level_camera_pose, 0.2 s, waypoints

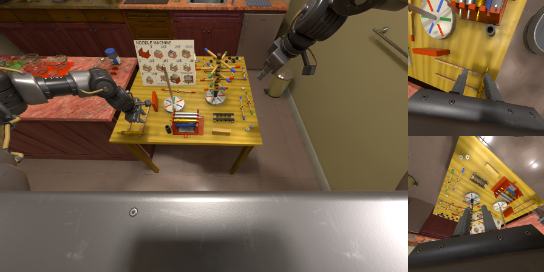R 221 322 451, -18 92 35, -71 12 -70, 26. L -331 589 454, 2 96 28, -2 28 -96, 36. Base. Head 0 60. Camera 753, 0 87 50, 100 0 0
R555581363482592535429512430026 L417647363502596528498528404036 B500500500 E500500

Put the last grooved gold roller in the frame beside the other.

L403651362501599516497516401036
